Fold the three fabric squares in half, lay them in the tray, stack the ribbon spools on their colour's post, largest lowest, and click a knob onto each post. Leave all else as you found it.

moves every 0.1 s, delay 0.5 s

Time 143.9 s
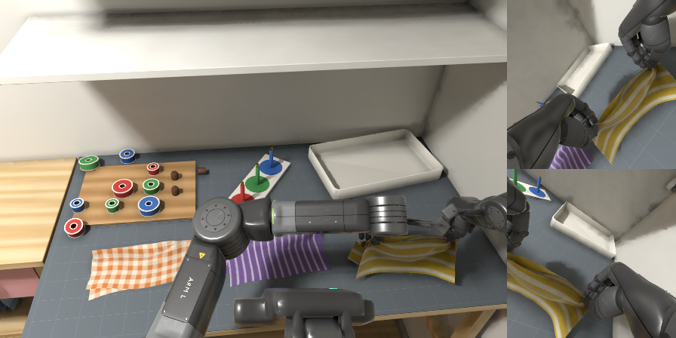C542 R614689404500600500500500600000t516539623i521552625m504550625r488547622l473549609e638666309 L569689399501600500479501402000t517456622i522441625m504446624r488448621l473430609e484655377

R497510514 L497509514
R497510514 L496510514
R497510514 L497510514
R497509514 L496510514501499500500e499505501
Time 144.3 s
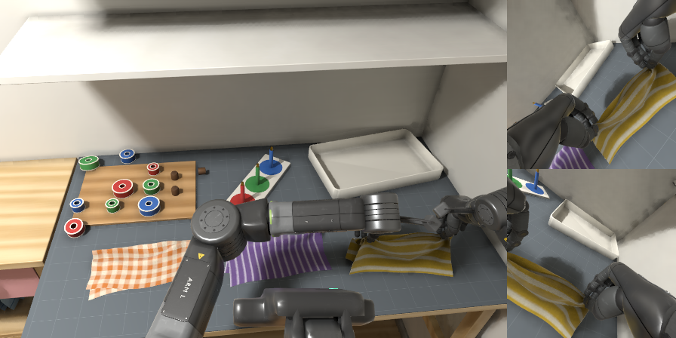C542 R613693409500600500500500600000t516539623i521552625m504550625r488547622l473549609e636667313 L568693405501600500479501402000t517456622i522441625m504446624r488448621l473430609e483658378

R497510514 L497509514e500505501
R497509514 L497509514e500506501
R496510514 L497509514e500508501
R497509515 L497509515e500506500
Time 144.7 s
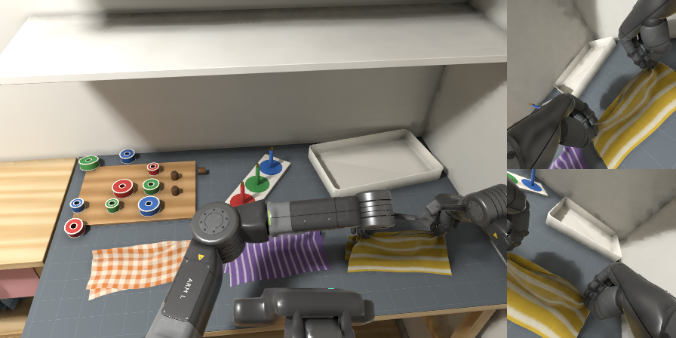C542 R613697415500600500500500600000t516539623i521552625m504550625r488547622l473549609e634668318 L568697410501600500479501402000t517456622i522441625m504446624r488448621l473430609e483661379

R497509514 L496509514
R497509514 L497510514
R497509514 L497509515
R496508514 L497508514
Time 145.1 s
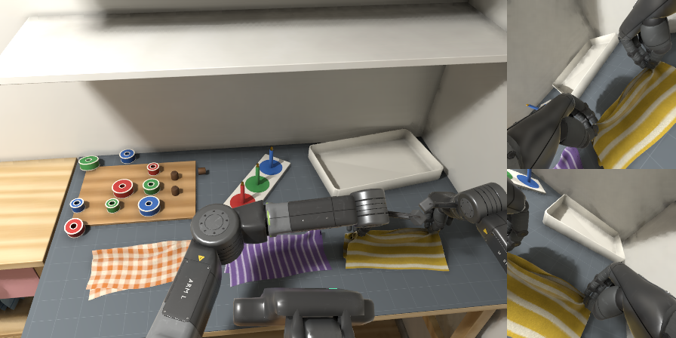C542 R612702420500600500500500600000t516539623i521552625m504550625r488547622l473549609e630670322 L567702416501600501480501402000t517456622i522441625m504446624r488448621l473430609e482662380

R497505512 L497506511
R497503508 L497504507
R499501503 L498501504
R499500500
